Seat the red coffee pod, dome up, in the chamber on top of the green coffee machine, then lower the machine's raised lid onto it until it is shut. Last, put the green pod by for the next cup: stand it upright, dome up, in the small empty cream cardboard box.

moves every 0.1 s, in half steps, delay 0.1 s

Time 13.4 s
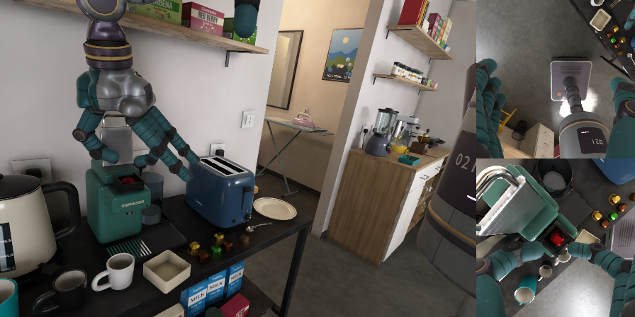C518 R439557397503597525600499494044t500463709i537658712m500535713r463658712e532423407 L497480312500600500506500600202t500620732i537383734m500383734r463383734e587329286

R478454496494512521500t500490518i500504496r500504496
R470448495491516527500i500504496m500505509r500504496
R468450497491514527500t500496505i500508493r500504496
R472460503492510521500t500499500i500509492r500504497e508470523
R472478513495506512500t500502497e500506516
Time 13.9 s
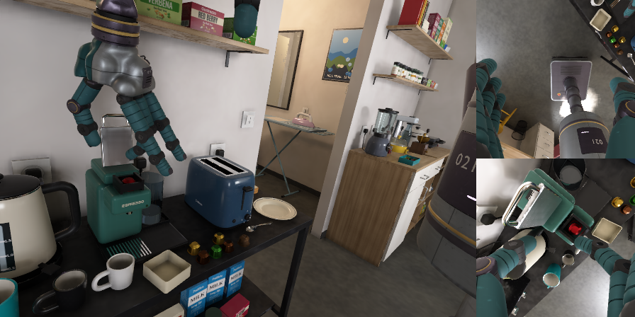C518 R431546395485597520597518482072t500448732i537657713m500548733r463654716e534406412 L497480312500600500505500600202t500620732i537383734m500383734r463383734e587329286

R463490530t500501499i500506494e493540509
R463498546i500506494r500506494e491552509
R475504560500500502500i500506494r500506494e492542521
R501504563r500506494
R532500560r500507494
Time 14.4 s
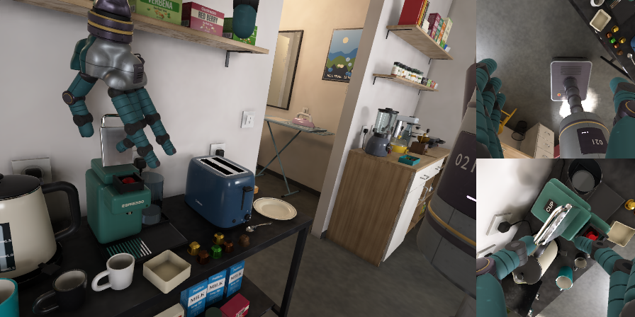C518 R422545406483597519596521480071t500449730i537659711m500548733r463657713e534410417 L497480312500600500506500600202t500620732i537383734m500383734r463383734e587329286

R547494547
R543492535
R526494519r500503497
R513498507
Rr500502498
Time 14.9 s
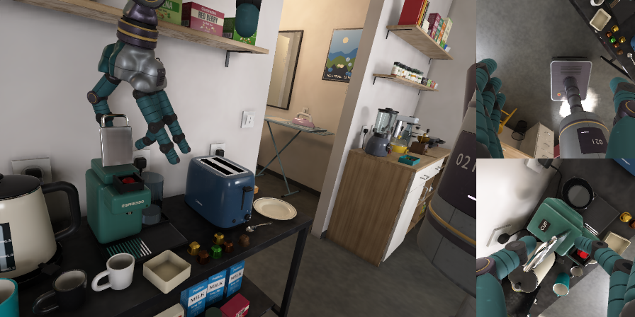C518 R431545415481596519595523480071t500449730i537659711m500548733r463662709e537400426 L498480313499600500505500600202t500620732i537383734m500383734r463383734e587329286

Rr500504496
hold
hold
hold
R504496498r500505495
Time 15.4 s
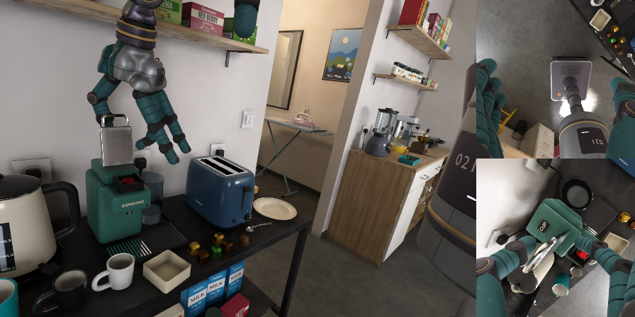C518 R430545415482596519595522480071t500449730i537659711m500548733r463661710e537401426 L497480313500600500506500600202t500620732i537383734m500383734r463383734e587329286

hold
R502496498
hold
hold
R521492492
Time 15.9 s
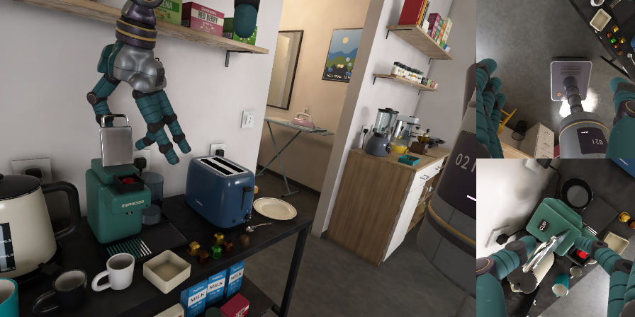C518 R430545415482596519595522480071t500449730i537659711m500548733r463661710e537401426 L497480313500600500505500600202t500620732i537383734m500383734r463383734e587329286

R536486482
R545484471
R546484467
R537490472
R526494479t500501499
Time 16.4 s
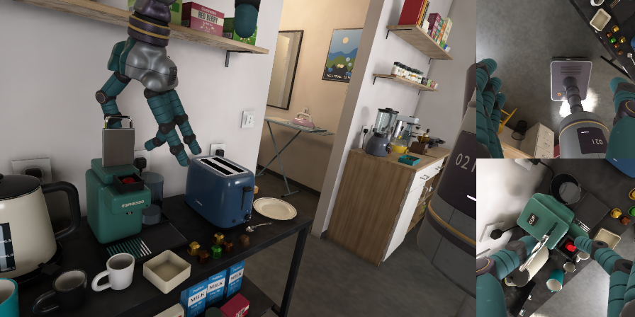C518 R439543409481596519595523480071t500449730i537659711m500548733r463661710e540392425 L497480313500600500505500600202t500620732i537383734m500383734r463383734e587329286

R523500476
R525502473
R527504473
R527502475
R525506476
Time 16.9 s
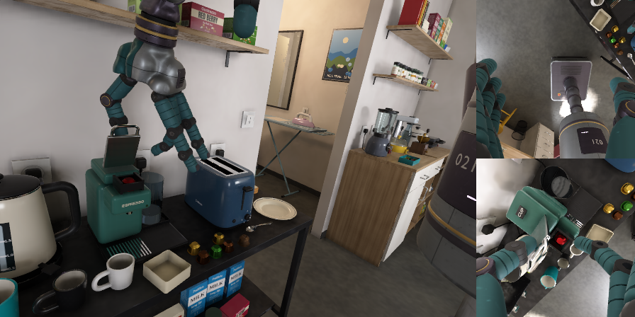C518 R445544403481596519595522480070t500450730i537659711m500548733r463661710e540388422 L497480313500600500506500600202t500620732i537383734m500383734r463383734e587329286

R522508478
R524516478
R525518477
R522518478t500500501
R518516482
